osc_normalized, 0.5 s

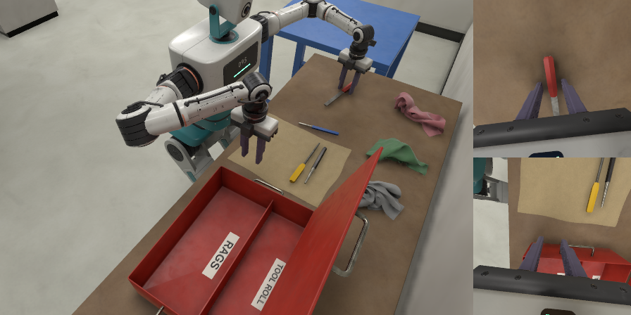R 363 -247 148, 0 0 -100, 100 2 0, 40. L 418 422 16, 0 1 -100, 99 -16 0, 44. Base. Camera 704 -803 904, -38 53 -76, 81 59 1

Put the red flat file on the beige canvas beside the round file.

[0.000, 0.000, 0.000, 0.000, 0.000, 0.000, 0.37, 0.000, 0.001, -0.002, 0.000, 0.000, 0.000, 0.52, 0.000, 0.000, 0.000]
